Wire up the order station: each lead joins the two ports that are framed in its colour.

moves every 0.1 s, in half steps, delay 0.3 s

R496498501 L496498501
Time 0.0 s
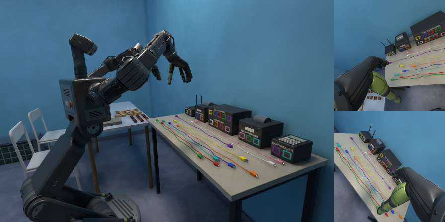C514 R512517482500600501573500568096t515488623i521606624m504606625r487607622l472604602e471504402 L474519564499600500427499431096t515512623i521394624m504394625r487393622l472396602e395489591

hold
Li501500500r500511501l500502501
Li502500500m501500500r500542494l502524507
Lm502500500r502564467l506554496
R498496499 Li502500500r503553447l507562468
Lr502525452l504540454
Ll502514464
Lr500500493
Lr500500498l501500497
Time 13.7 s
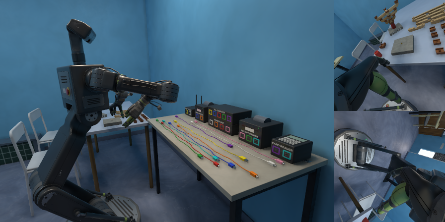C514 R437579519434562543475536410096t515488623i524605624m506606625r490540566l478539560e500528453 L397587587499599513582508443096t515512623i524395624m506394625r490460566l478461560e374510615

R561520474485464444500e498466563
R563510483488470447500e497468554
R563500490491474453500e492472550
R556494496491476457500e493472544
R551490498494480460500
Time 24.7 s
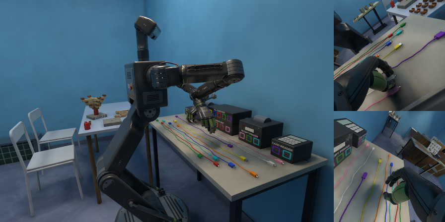C514 R557587483513599495519492402023t515528624i524566625m506566625r490540566l479539559e573508454 L543607594500599514596496529012t515466625i523439625m506439625r490459566l479461560e507524611

Lt501491497i499502499m500503498r500500499l500500499
Lt501485495i499504498m499505497r500500497l500500497
Lt501484495i499506498m499507497
L499492497t501485495i499507498m499508497r500500497
L498482499r500500497l501500498
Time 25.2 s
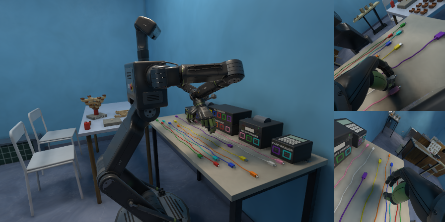C514 R557587483513599495519492402023t515528624i524566625m506566625r490540566l479539559e573508454 L543607594500599514596496529009t515465625i523440625m507441626r490459566l479461559e507524611

L496472505l501499498
L491470514m500508496r500500497l501499498
L480480542500498500500r500500497l500500498
L468492569500496500500e470488532
L464498581499494502500r500499497l500500498e464490532
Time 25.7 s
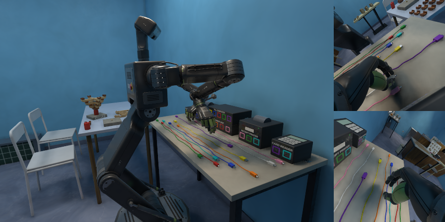C514 R557587483513599495519492402023t515528624i524566625m506566625r490540566l479539559e573508454 L543603595500599514596496529008t515464624i523440625m506441626r490460561l479460555e506522612

L464498583e463494530
L464498583500496500500e463494528
L464498581500496500500r499499499l500499498
L467498580500496500500
L465498579500496500500
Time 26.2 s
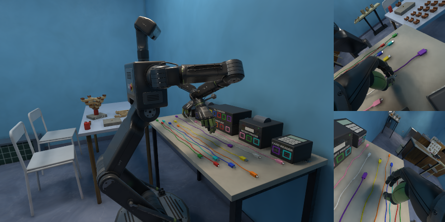C514 R557587483513599495519492402023t515528624i524566625m506566625r490540566l479539559e573508454 L535602614499599514595496532008t515464624i523440625m506441625r491459557l479460553e497518621

L465498579502496501500r500499499l500499499
L465498577503496499500
L472504564503496499500
L478512547500496500500
L488516523
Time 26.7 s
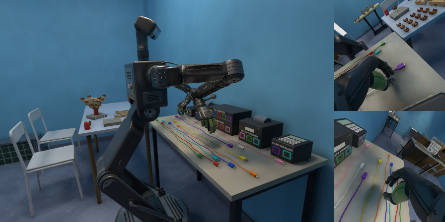C514 R556587483513599495519492402023t515528624i524566625m506566625r490540566l479539559e573508454 L526602637499599514593496536008t515464624i523440625m506441625r490458556l478458551e488518627

L496518505
L501514498
L499508497
L499502497
Lt501489496i499505498m500505498
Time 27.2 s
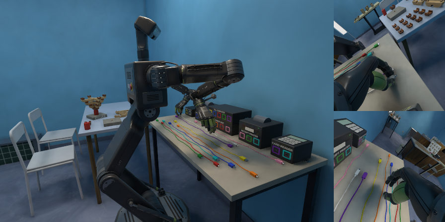C514 R556587484513599495519492402023t515528624i524566625m506566625r490540566l479539559e573508454 L522606646499599514592496538008t515464624i523440625m506441625r490457556l478458551e486521627

Lt500496499i500502500m500501500
Lt500501500i500499500m500499500
Lt500503500i500496500m500496500
Lt500504500i500494500m500494500
Lt500506499i500493500m500492500r500500503l500502504
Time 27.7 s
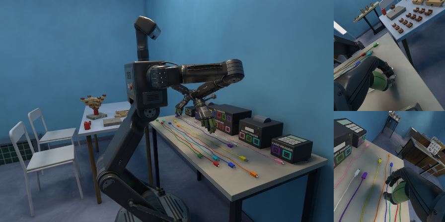C514 R556587483513599495519492402023t515528624i524566625m506566625r490540566l479539559e573508454 L522607646499599514592496538009t515465625i523440626m506442625r490457556l478458551e487522627

Li500498500m500491501r500501504l500501503
Lt500503500m500492502r500502507l501502506
Lm500494502r500501504l500501502
L497494497m500495502r500499504l501502503
L497486495t500499500r500500502l501501503
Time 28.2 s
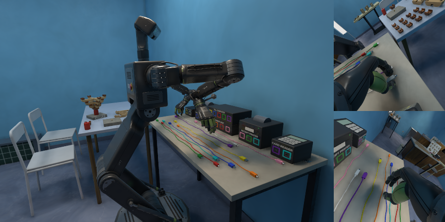C514 R556587483513599495519492402023t515528624i524566625m506566625r490540566l479539559e573508454 L522607646499599514592496538022t515472624i523434625m506436624r490458559l478459553e487522627

L501476492m500499501r500500502
L504468487m500503500
L508464475m500504499r500501501l500500501
L511466468r500501501
L510468470
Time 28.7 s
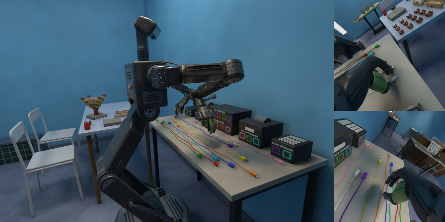C514 R556587484513599495519492402023t515528624i524566625m506566625r490540566l479539559e573508454 L522604645499599514592496538023t515472625i523435625m506431626r490459564l479462558e486520628

L509472473m500501500r500500501l500499501
L507478479
L504486487
L501492492
hold
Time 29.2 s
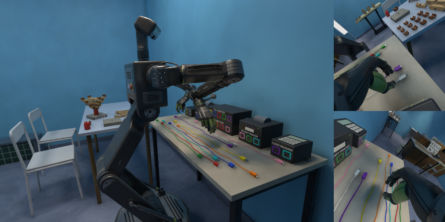C514 R556587483513599495519492402023t515528624i524566625m506566625r490540566l479539559e573508454 L525596638499599514592496538021t515471624i523435625m506435625r490460566l479461559e485515629

hold
hold
L493490483500498500500t500502500i501498500m500498500
L487482464500496500500
L484482442499492502500
L479490423499490502500i500499500e494490504
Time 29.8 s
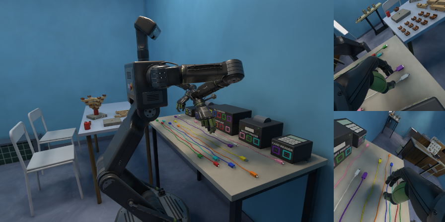C514 R556587483513599495519492402023t515528624i524566625m506566625r490540566l479539559e573508454 L526595637498599514592496538021t515471624i523435625m506435625r490459566l479461560e485515629

L478494416499490502500
L478496416499490502500
L480498417499490502500
L480500417497490503500
L479502425497490503500
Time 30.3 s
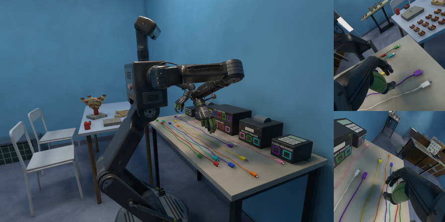C514 R556587483513599495519492402023t515528624i524566625m506566625r490540566l479539559e573508454 L521592619496599514589497545025t515473624i524433625m506433625r490459566l479461560e481512630

L481506437499492502500
L486510453499494502500
L492512468497494501500
L497506484
L497500495
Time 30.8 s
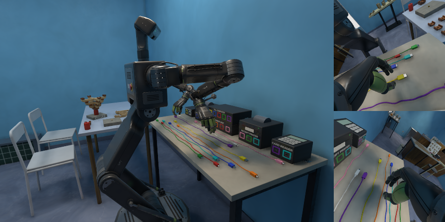C514 R556587483513599495519492402023t515528624i524566625m506566625r490540566l479539559e573508454 L515593599493599513585499553025t515473624i524433625m506433625r490459566l479461560e481513630

hold
hold
L495504509500506500500
L490514518500512500500
L484524528500518500500
L480528533503520499500
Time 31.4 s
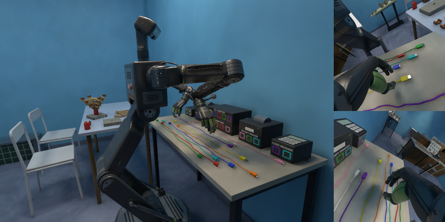C514 R556587483513599495519492402023t515528624i524566625m506566625r490540566l479539559e573508454 L514595596492599511584500554025t515473624i524433625m506433625r490459566l479461560e482514630

L484530528503516499500
L490528518500512500500
L496522507
L498518499
L499512497
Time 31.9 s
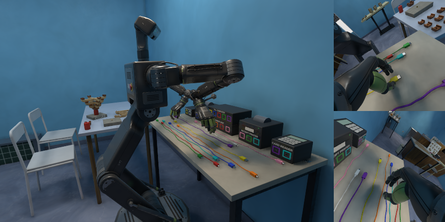C514 R556587483513599495519492402023t515528624i524566625m506566625r490540566l479539559e573508454 L511602604494599513591500541025t515473624i524433625m506433625r490459566l479461560e480517631

L499506497
L498502499
L498500499
hold
Lt500495500i500505500m500505500
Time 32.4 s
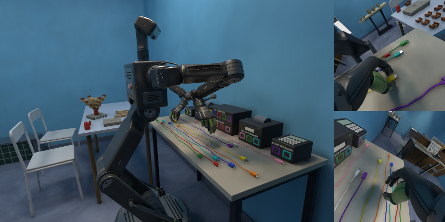C514 R557587483513599495519492402023t515528624i524566625m506566625r490540566l479539559e573508454 L511607604494599513592500539025t515473624i524433625m506433625r490459566l479461560e481519630

hold
Lt500495500i500505500m500505500
Lt500495500i500505500m500506500
Lt500496500i500505500m500506500
Lt500501500i500503500m500501500
Lt500494498i499502499m500502498r500500499l500500499
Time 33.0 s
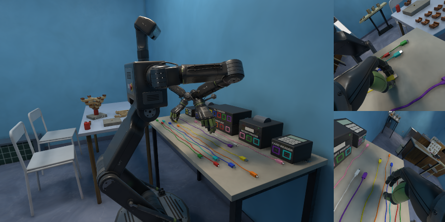C514 R556587483513599495519492402023t515528624i524566625m506566625r490540566l479539559e573508454 L510607605494599513592500539016t515469624i524438625m506438626r490459566l479461560e481519630

Lt501488496i499503498m500504497r500500497l500500497
Lt501483495i499505498m499507497l501500497
L499492497t501485495i499506498r500500497
L499482497r500500497l501499498e499486502
L497474501t500492498l500500498
